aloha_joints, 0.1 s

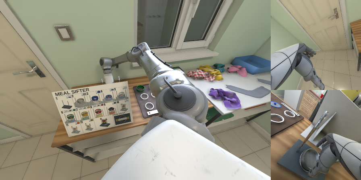R joints 73 59 -101 54 -45 91 36, 596 -375 71, 0 0 -100, -80 60 0, 62, tips 10 -2 134, 17 104 135, 7 47 80, -11 44 71. L joints 14 81 20 132 80 -94 42, 491 449 371, 0 0 -100, -100 0 0, 104, tips 9 10 133, 25 -112 135, 6 -113 135, -11 -113 131. Torso joints 704. Base. Head -51 45. Camera 106 -63 625, 44 -55 -71, -78 -62 0
[0.247, 1.417, 0.354, 2.308, 1.399, -1.644, 0.738, 1.00, 0.009, 0.010, 0.133, 0.025, -0.112, 0.135, 0.006, -0.113, 0.135, -0.011, -0.113, 0.131, 1.268, 1.024, -1.756, 0.948, -0.786, 1.581, 0.627, 0.59, 0.010, -0.002, 0.134, 0.017, 0.104, 0.135, 0.007, 0.047, 0.080, -0.011, 0.044, 0.071, 0.704, 0.000, 0.000, 0.000, -0.898, 0.787]

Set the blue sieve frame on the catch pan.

[0.247, 1.417, 0.356, 2.309, 1.398, -1.644, 0.738, 1.00, 0.009, 0.010, 0.133, 0.025, -0.112, 0.135, 0.006, -0.113, 0.135, -0.011, -0.113, 0.131, 1.332, 1.078, -1.739, 1.006, -0.786, 1.635, 0.676, 0.60, 0.010, -0.003, 0.134, 0.017, 0.105, 0.135, 0.007, 0.047, 0.079, -0.011, 0.044, 0.070, 0.704, 0.000, 0.000, 0.000, -0.895, 0.786]
